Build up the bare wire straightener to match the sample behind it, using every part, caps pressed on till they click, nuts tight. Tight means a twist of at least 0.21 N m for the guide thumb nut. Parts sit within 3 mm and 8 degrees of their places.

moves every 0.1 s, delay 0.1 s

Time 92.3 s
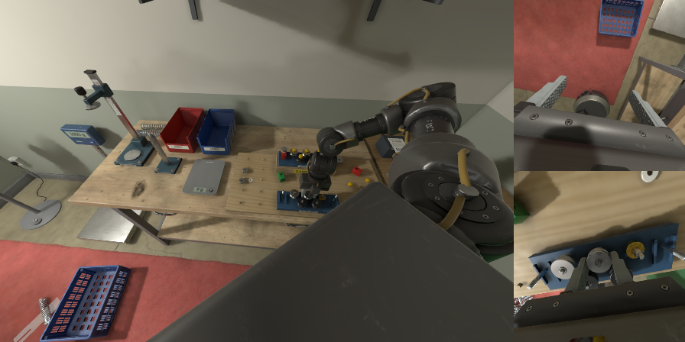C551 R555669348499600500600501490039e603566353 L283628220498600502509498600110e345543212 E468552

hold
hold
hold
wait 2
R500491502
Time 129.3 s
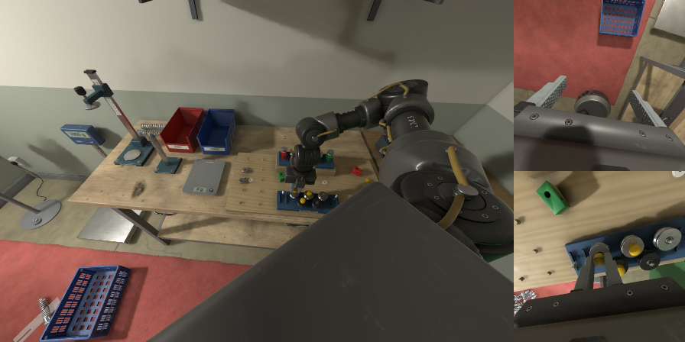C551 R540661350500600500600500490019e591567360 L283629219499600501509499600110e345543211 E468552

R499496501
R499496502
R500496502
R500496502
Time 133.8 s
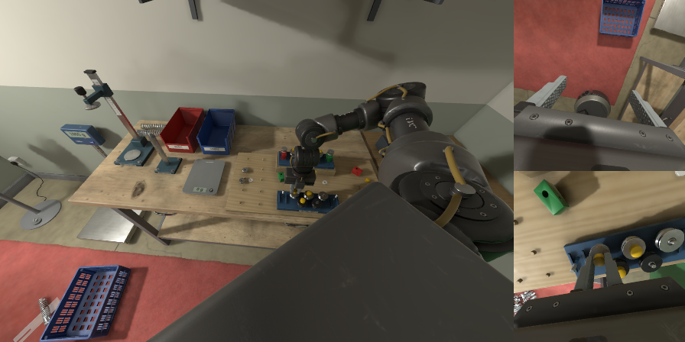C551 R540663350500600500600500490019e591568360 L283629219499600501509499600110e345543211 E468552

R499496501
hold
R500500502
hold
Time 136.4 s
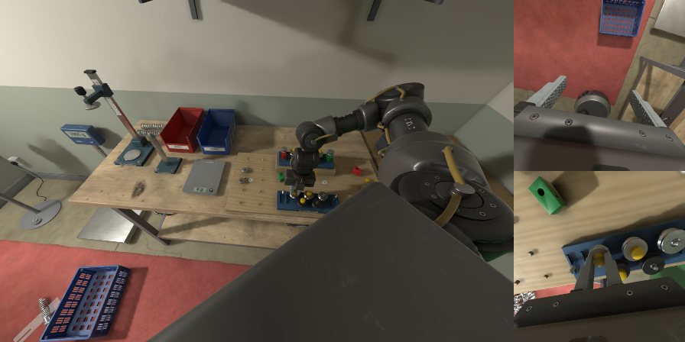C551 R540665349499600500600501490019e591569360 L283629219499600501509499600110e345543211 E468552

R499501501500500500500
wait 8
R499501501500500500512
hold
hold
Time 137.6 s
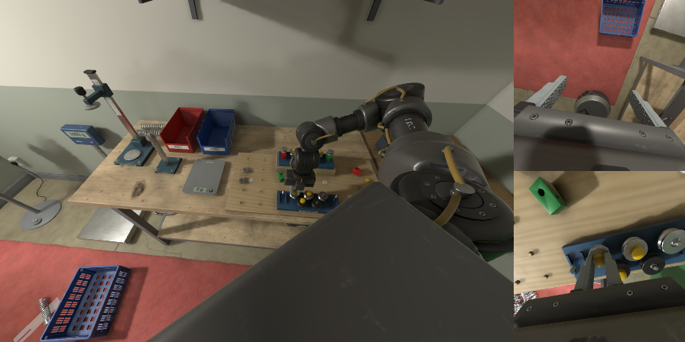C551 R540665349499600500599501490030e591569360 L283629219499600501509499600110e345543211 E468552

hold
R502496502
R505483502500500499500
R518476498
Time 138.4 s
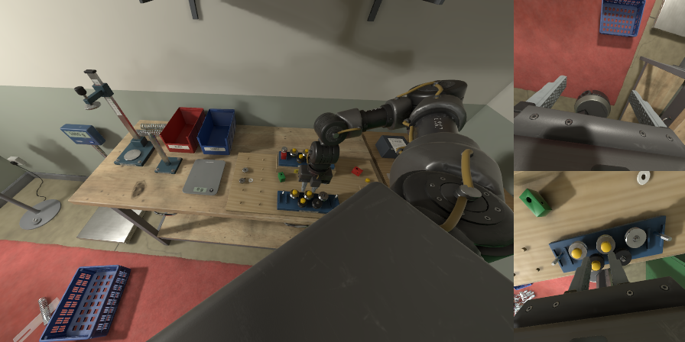C551 R557655345500600501600500490034e610563348 L283629219499600501509499600110e345543212 E468552

R561504486499500500500
R560506486
R560507486
R560508485e547488419
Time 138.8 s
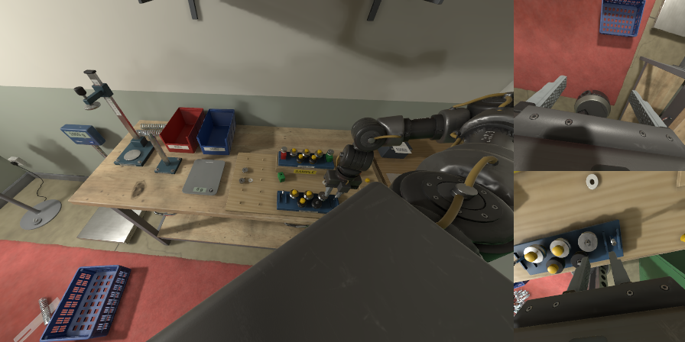C551 R581656339500600500600500490034e629559327 L283629219499600501509499600110e345543211 E468552

R561509486e540489419
R559510486e532490423
R559511486e525489426
R558512486
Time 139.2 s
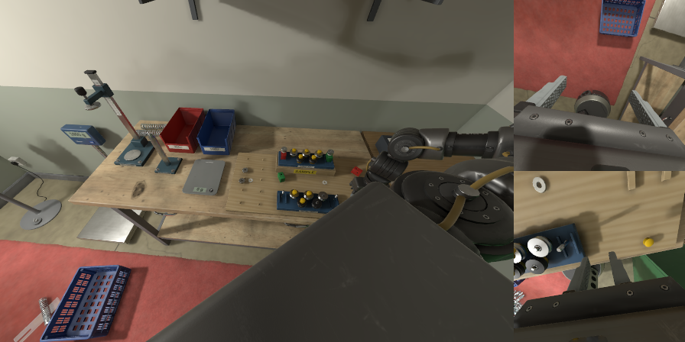C551 R601659334500600500600500490034e637557310 L283629219499600501509499600110e345543212 E468552

R558515486
R551517488
R539519491
R524516495e505502472
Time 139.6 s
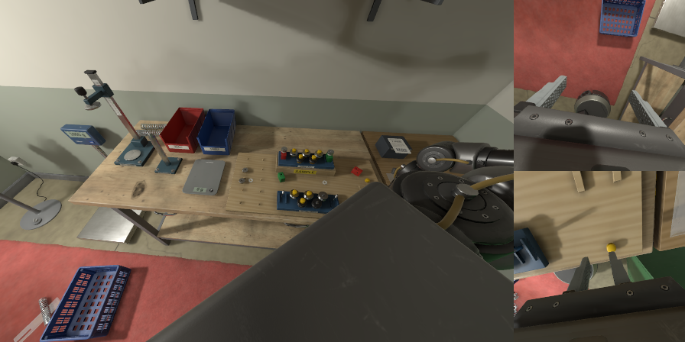C551 R623665329500600500600500490034e642555293 L283629219499600501509499600110e345544212 E468552

R510510499
R502504501
hold
hold
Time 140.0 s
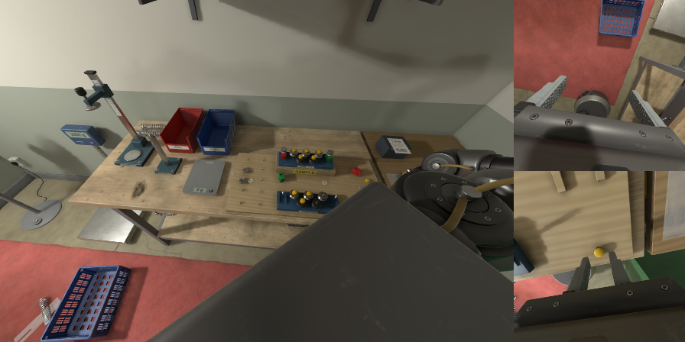C551 R626668328500600500600500490034e642557291 L283629219498600501509499600110e345544211 E468552

hold
hold
R499510501
R499518501
R499521501
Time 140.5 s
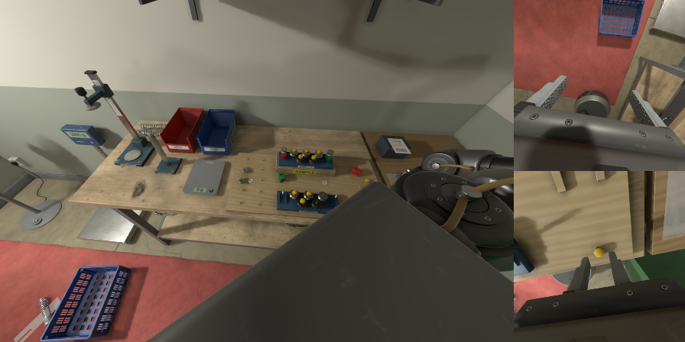C551 R626670328500600500600500490034e642558293 L283629219498600501509499600110e345544211 E468552

R499518501
R499514501
R499511501
R499507500
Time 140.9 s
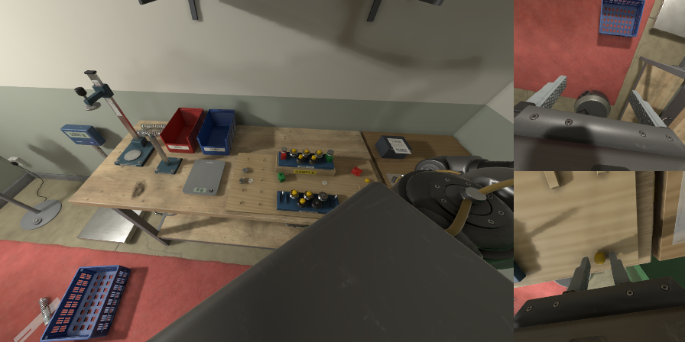C551 R626676328500600500600500490034e641561295 L283629219498600501509499600110e345544211 E468552

hold
R499502501
R499502501500500500475
hold
hold
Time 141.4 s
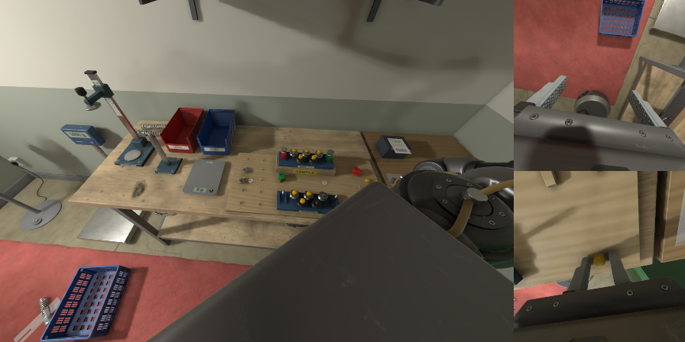C551 R626677328500600500600500490034e641561296 L283629219498600501509499600110e345544211 E468552

hold
hold
hold
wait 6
R494491501
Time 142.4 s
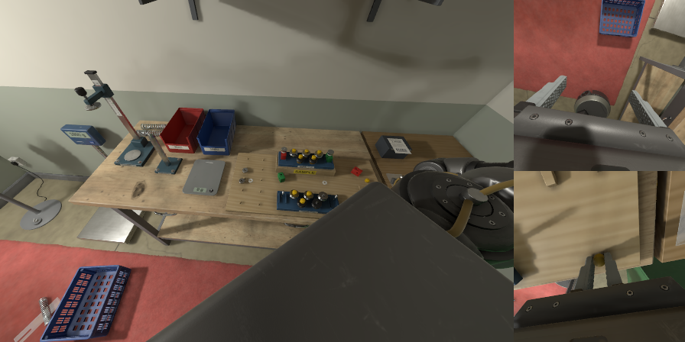C551 R626677328500600500600500490019e641561296 L283629219498600501509499600110e345544211 E468552

R487481502e505490476
R472477505e504490483
R457479508e502494495
R446482510e497496509
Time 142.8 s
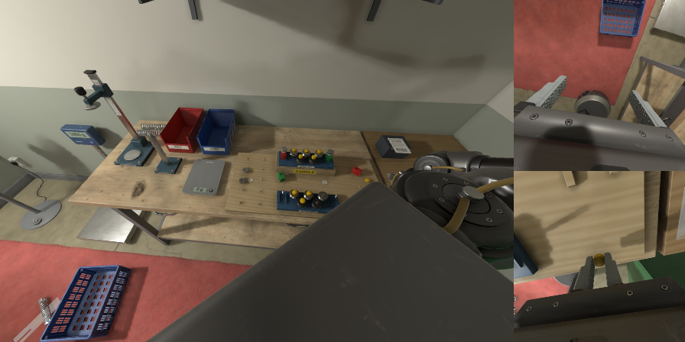C551 R619669329500600501600500490019e642559295 L283629219499600501509499600110e345544212 E468552

R443487511e497500516
R442490511
R443491511
R442491510
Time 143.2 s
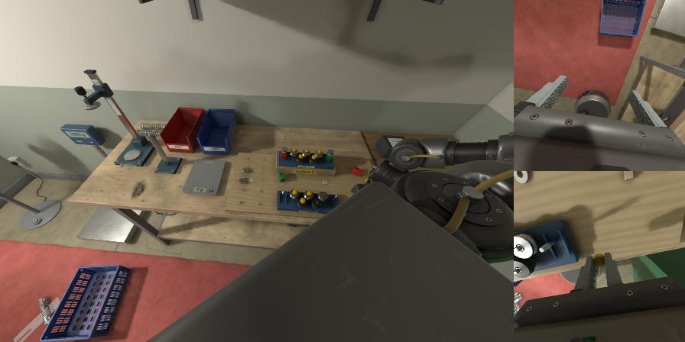C551 R595663332500600501600500490019e636559312 L283629219499600501509499600110e345544211 E468552

R442492510
R441494511
R442496510
R449499509
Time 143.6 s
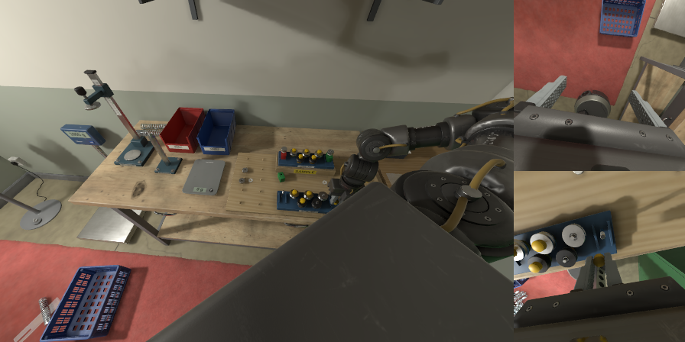C551 R576660336500600500600500490019e627561329 L283629219498600501509499600110e345543212 E468552

R458503508
R474506505
R490507502
R499505501
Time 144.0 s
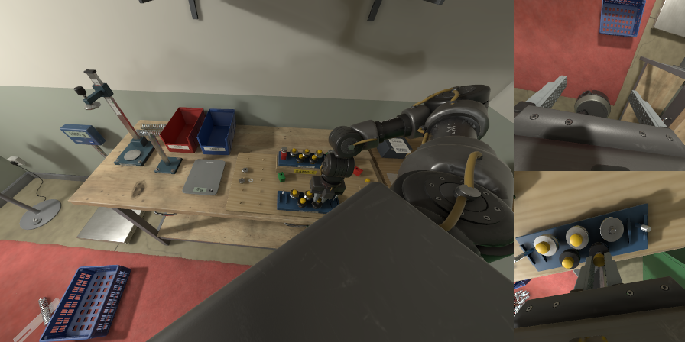C551 R562661338500600500600500490019e613563345 L284629219499600501509499600110e345543211 E468552

hold
hold
hold
hold
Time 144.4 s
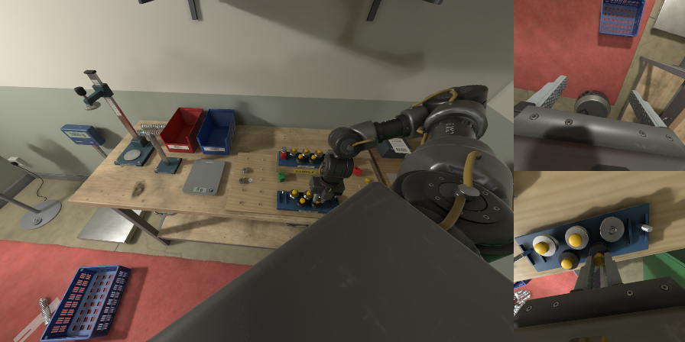C551 R562661338500600500600500490019e612564346 L283629219498600501509499600110e345543211 E468552

hold
R500502501
R500503501
hold
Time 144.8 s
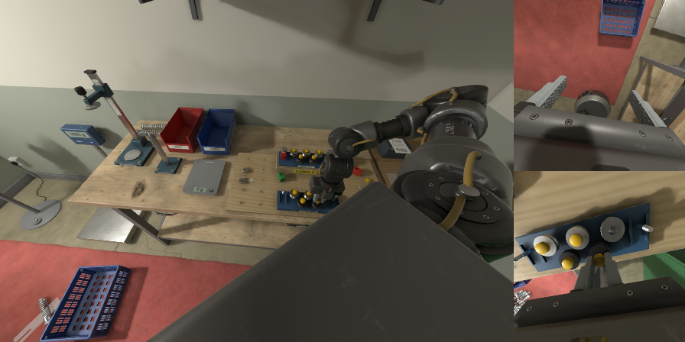C551 R562661338500600500600500490019e612564346 L283629219499600501509499600110e345543211 E468552

R499503502
R499504502
R499506501
R500507501
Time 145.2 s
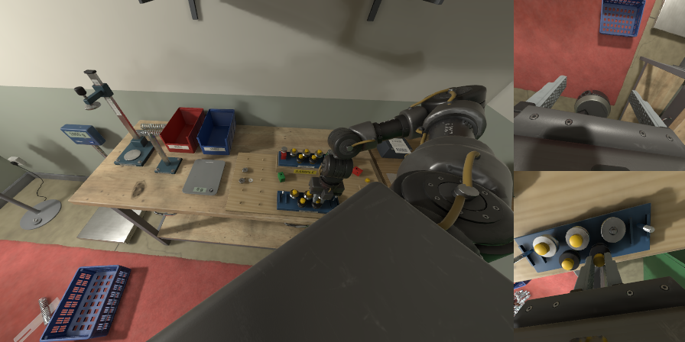C551 R562662338500600500600500490019e612564346 L283629219499600501509499600110e345543211 E468552

R500508501
R500509502
R500511502
R499502502
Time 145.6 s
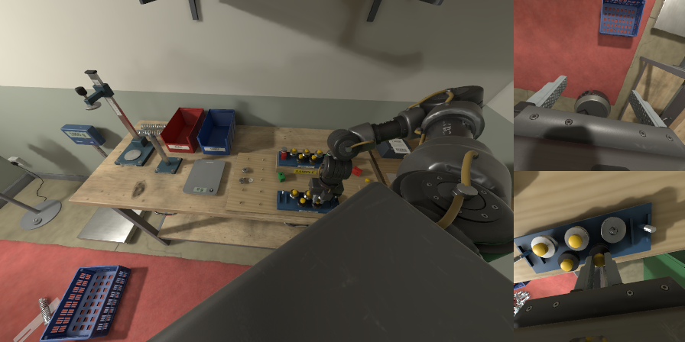C551 R562663338500600501600500490019e612565347 L283629219499600501509499600110e345544212 E468552

R500502502
R500502502
hold
hold
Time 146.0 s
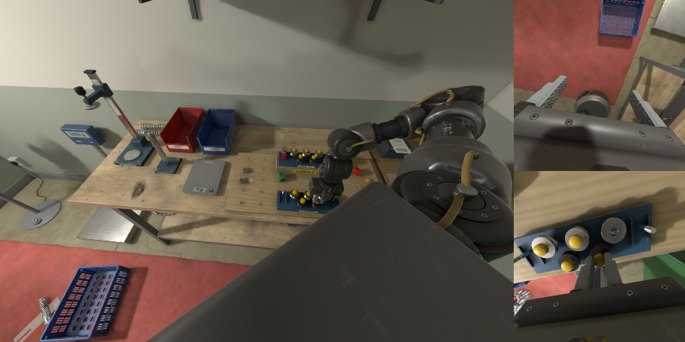C551 R562663338500600500600500490019e612564346 L283629219499600501509499600110e345543211 E468552

hold
R500499501
R500496502
R500496502
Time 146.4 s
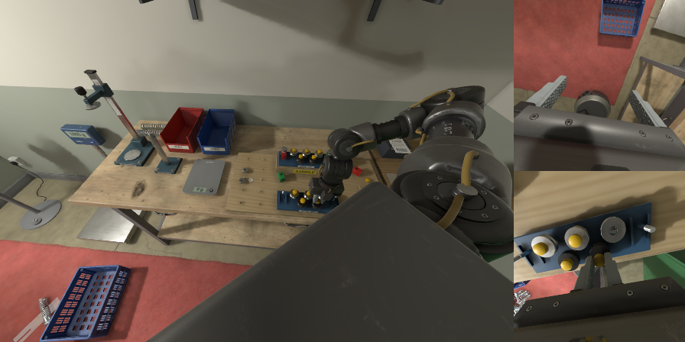C551 R562662338500600500600500490019e612564346 L283629219499600501509499600110e345543211 E468552

hold
hold
hold
hold
hold
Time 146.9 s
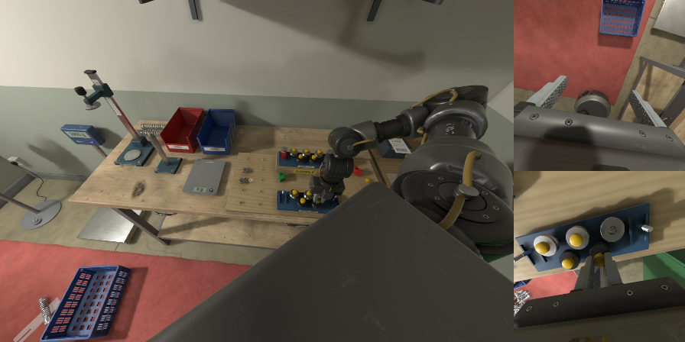C551 R562661338500600500600500490019e613564346 L283629219499600501509499600110e345543211 E468552

R500502501
R500503501
R500504501
R500505501
R500507501
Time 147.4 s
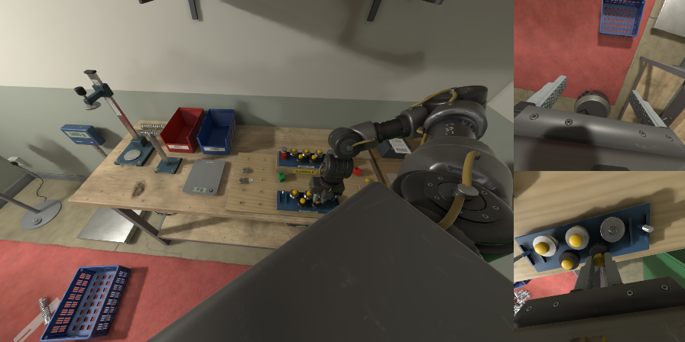C551 R562662338500600500600500490019e612564346 L283629219499600501509499600110e345543211 E468552

R500508501
R500508502
R499508502
R499508501
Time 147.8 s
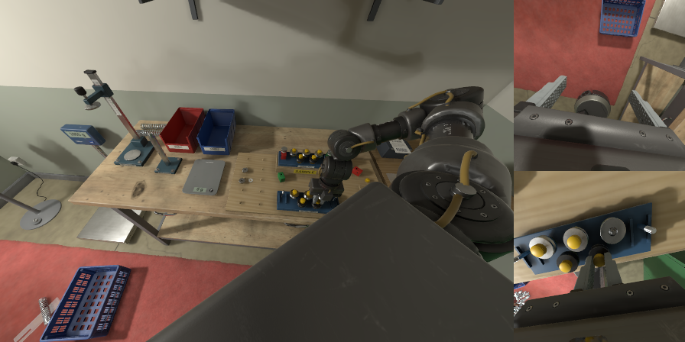C551 R562664338500600500600500490019e612565346 L283629219499600501509499600110e345543211 E468552

R499507501
R499506501
R499504501
R499502501
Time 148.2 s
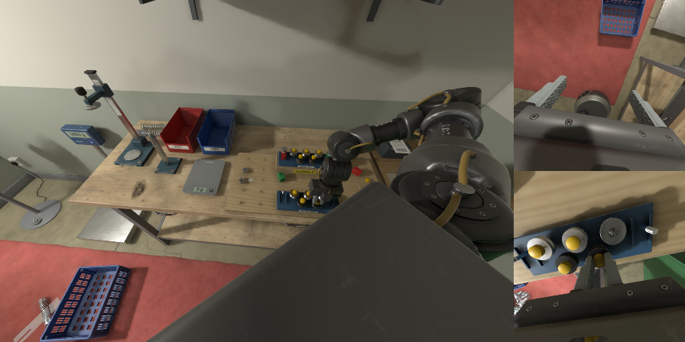C551 R562665338500600501600500490019e612565347 L283629219499600501509499600110e345543212 E468552

R499500501
R499499501
hold
hold
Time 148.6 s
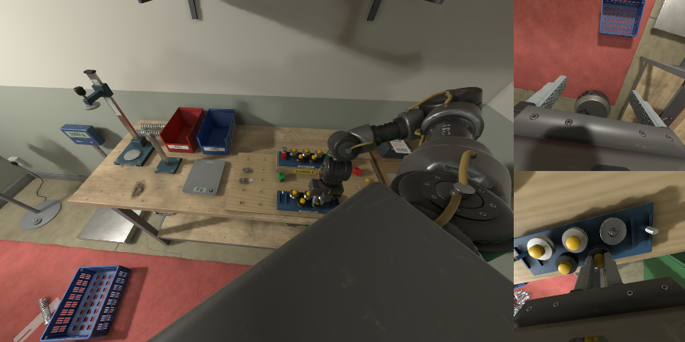C551 R562665338500600500600500490019e612565346 L283629219498600501509499600110e345543211 E468552

R498501501
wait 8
R498501501500500500512
hold
hold
hold
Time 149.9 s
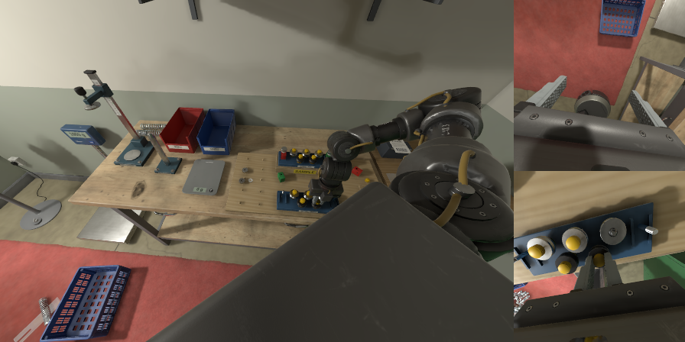C551 R562665338500600500600500490019e611565346 L283629219498600501509499600110e345543211 E468552

hold
hold
hold
hold
R501496502
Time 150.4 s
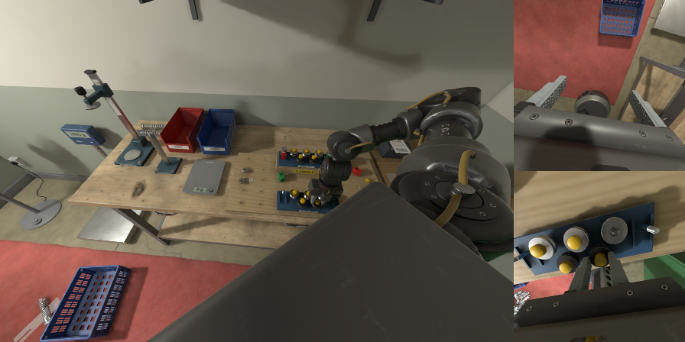C551 R562665338500600500600500490031e612565346 L283629219499600501509499600110e345543211 E468552

R503485502
R512478507
R527478515
R541486521500500500503
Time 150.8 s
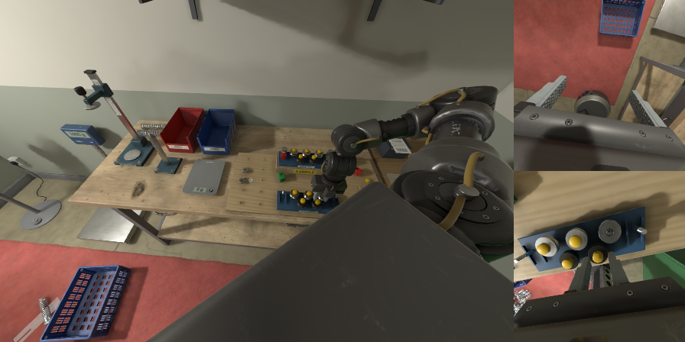C551 R566657340500600500600500490031e618562341 L283629219499600501509499600110e345543211 E468552

R548494524
R550501526
R551506527
R550508527
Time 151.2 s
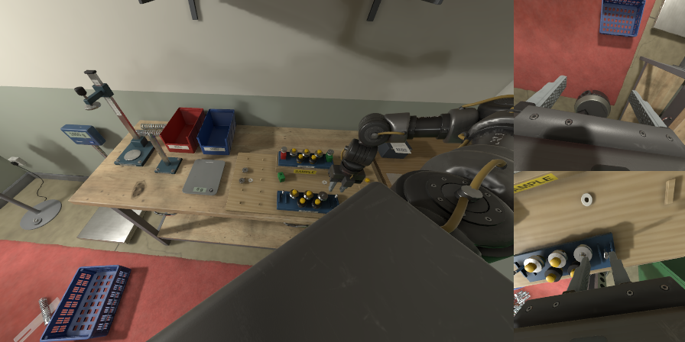C551 R583656348499600500600501490034e627560329 L283629219499600501509499600110e345543212 E468552

R549509526e520498463
R550510526e516499468
R550511526e513500475
R550511527e510499481
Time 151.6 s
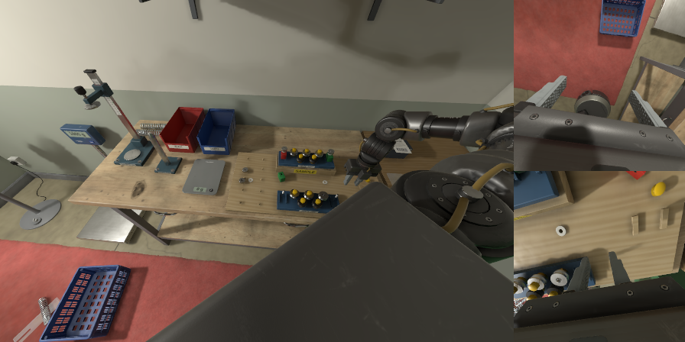C551 R605659359499600500600501490034e632559321 L283629219499600501509499600110e345543212 E468552

R550512526
R549512526
R548514525500500499500
R543514523
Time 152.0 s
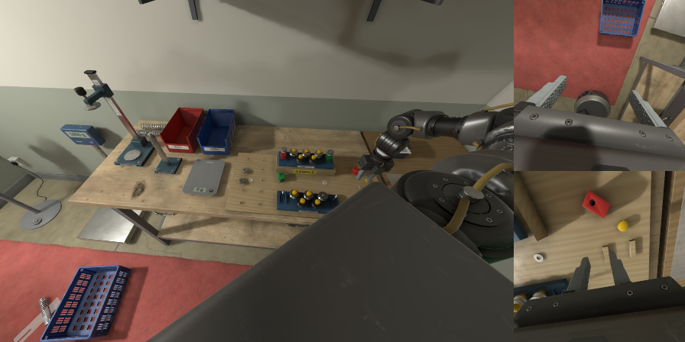C551 R624663368499600500600501490034e631560323 L283629219499600501509499600110e345544211 E468552

R534514519
R522512512
R510508507
hold
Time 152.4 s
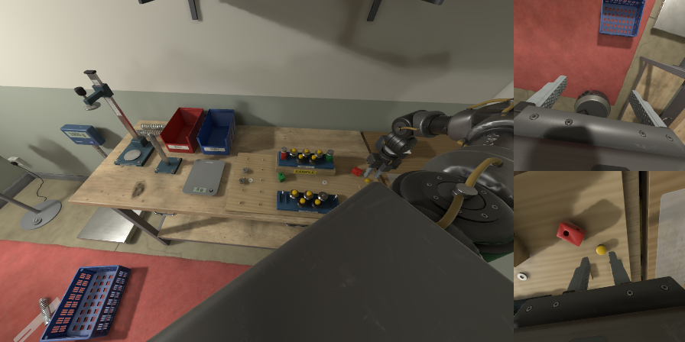C551 R634667373500600500600500490034e627561328 L283629219499600501509499600110e345544211 E468552

hold
R500501501
R500502501
R500510502
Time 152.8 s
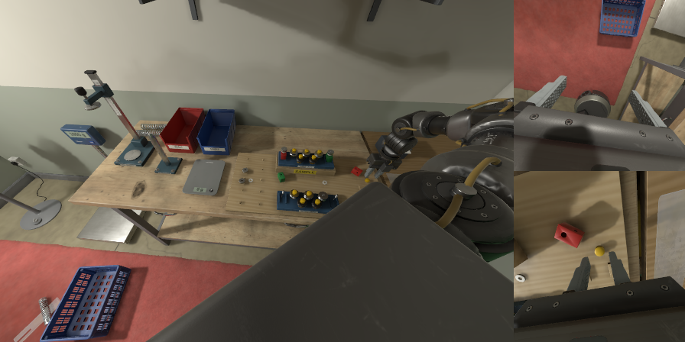C551 R634667373500600500600500490034e628561329 L283629219499600501509499600110e345544212 E468552

R499518502
R500521501
R500518501
R500515501
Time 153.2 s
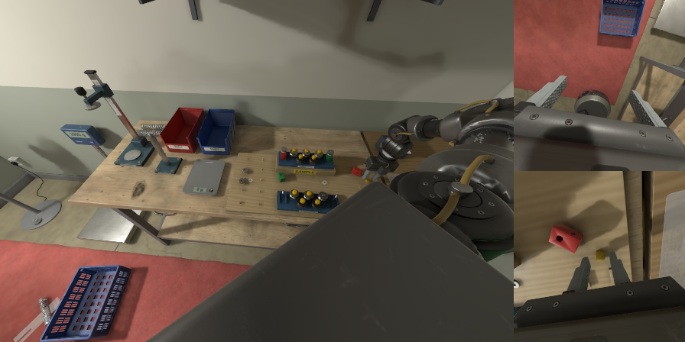C551 R634674373500600500600500490034e625563332 L283629219499600501509499600110e345544211 E468552

R500512501
hold
R500504501
hold
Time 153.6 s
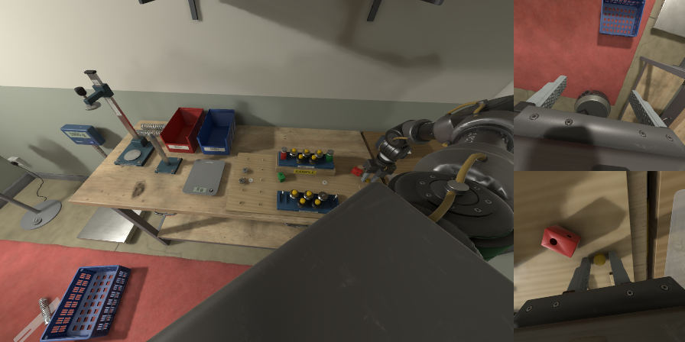C551 R634676373500600500600500490034e624564333 L283629219499600501509499600110e345544211 E468552

R500502502500500500475
hold
hold
hold
hold
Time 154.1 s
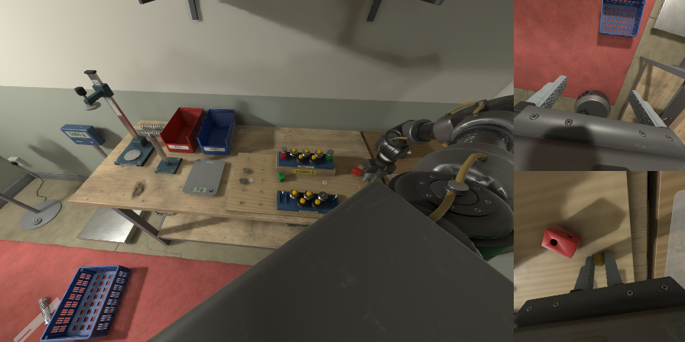C551 R634676373500600500600500490019e624564333 L283629219499600501509499600110e345544211 E468552

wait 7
R499491501
R495480499
R482473493
R468473487
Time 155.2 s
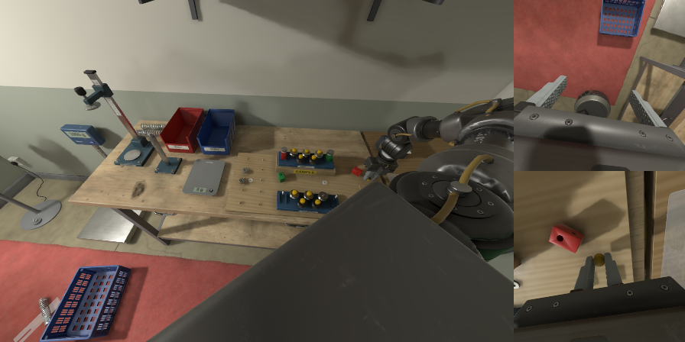C551 R632671373500600501600500490019e626562331 L283629219499600501509499600110e345544211 E468552

R457476483
R452481481
R450487481
R449490481
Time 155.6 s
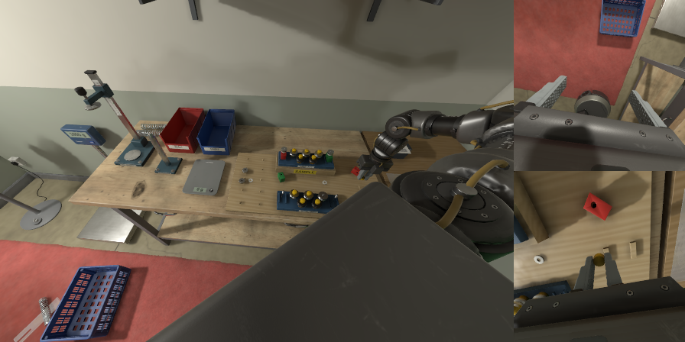C551 R614661365500600501600500490019e631559323 L283629219499600501509499600110e345544212 E468552

R449492480
R449493479
R448495479
R449496480
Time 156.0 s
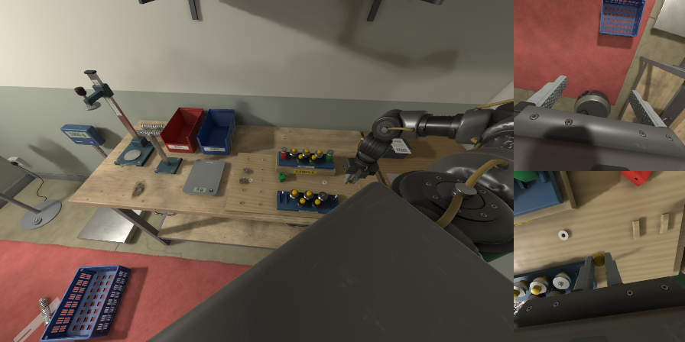C551 R594658357500600501600500490019e630559325 L283629219498600501509499600110e345544211 E468552

R448498480
R449501480
R457508483
R467513487
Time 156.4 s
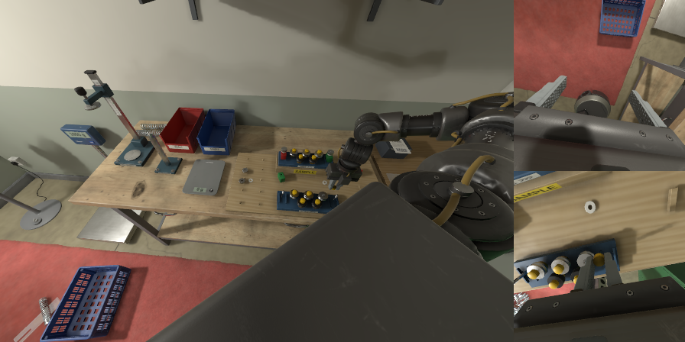C551 R577657350500600501600500490019e625560332 L283629219498600501509499600110e345544211 E468552

R481513493
R492510498
hold
hold
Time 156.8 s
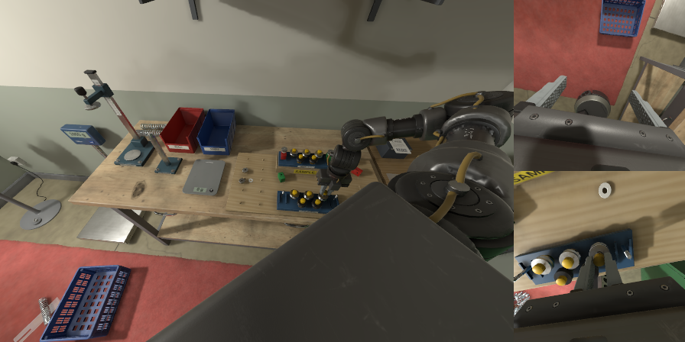C551 R571661347500600500600500490019e619563339 L283629219499600501509499600110e345544211 E468552

hold
hold
R499502502
hold
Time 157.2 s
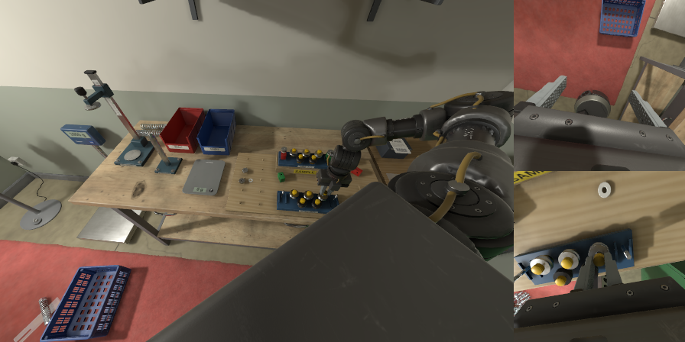C551 R571661347500600500600500490019e620563339 L283629219499600501509499600110e345544211 E468552

hold
R499502501
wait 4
R500502502
R500503502
hold
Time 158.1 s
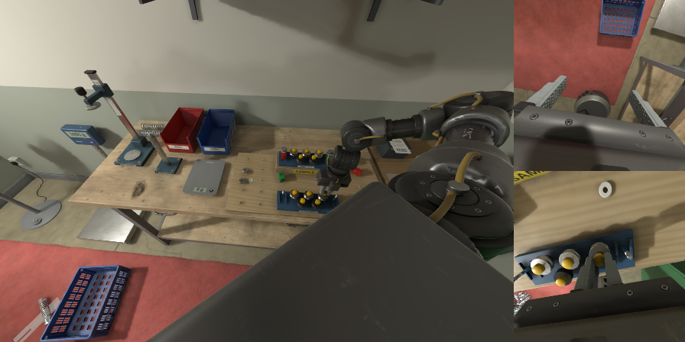C551 R571661347500600500600500490019e619563339 L283629219499600501509499600110e345544211 E468552

R499504501
R499506501
R500508501
R500508501
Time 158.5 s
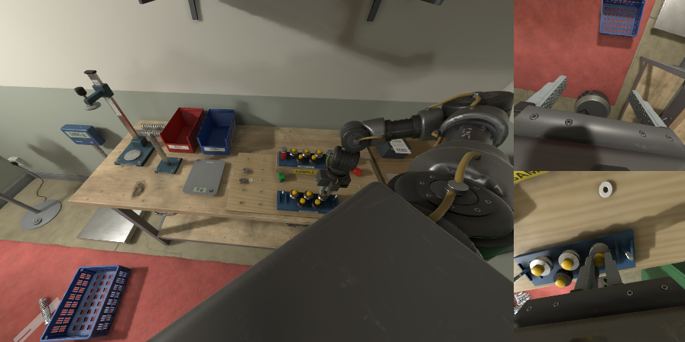C551 R570662347500600500600500490019e619564339 L283629219499600501509499600110e345544211 E468552

R500508502
R499509502
R499508502
R499507502
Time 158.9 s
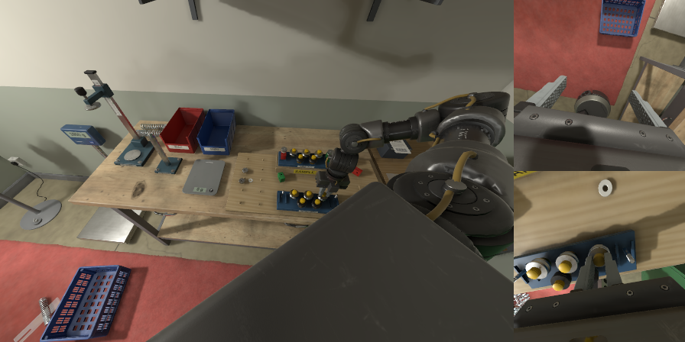C551 R571665347500600500600500490019e618564340 L283629219498600501509499600110e345544212 E468552

R499506502
R499504502
R499501502
R499500502
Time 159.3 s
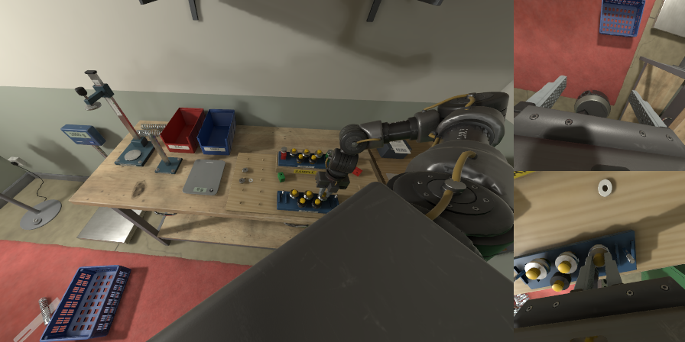C551 R571665347500600500600500490019e618564340 L283629219499600501509499600110e345544212 E468552

hold
hold
R498501501
hold
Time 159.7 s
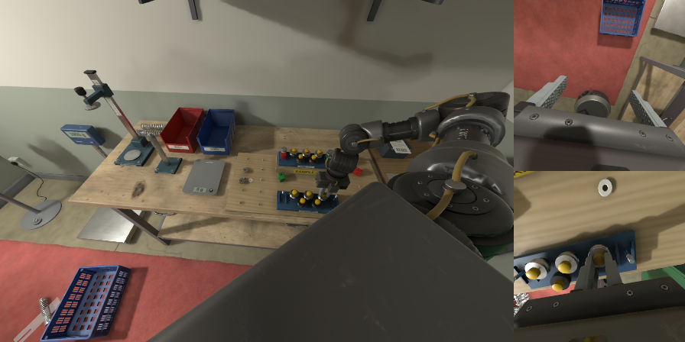C551 R571665347500600500600500490019e618564340 L283629219499600501509499600110e345544211 E468552

hold
hold
R498501501500500500512
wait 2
R499501501
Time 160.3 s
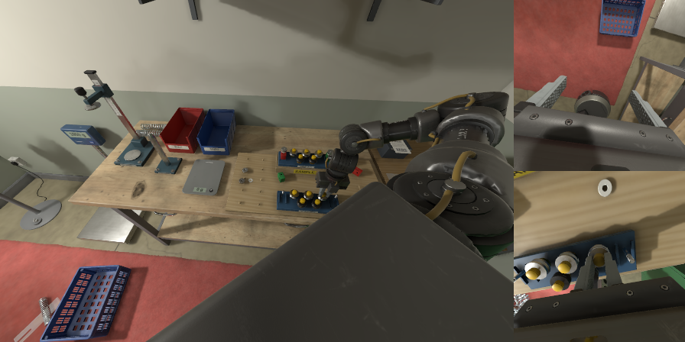C551 R570665347500600501600500490030e618564340 L283629219498600501509499600110e345544211 E468552

R500501501
R499492503
R495482506
R481480516500496500500
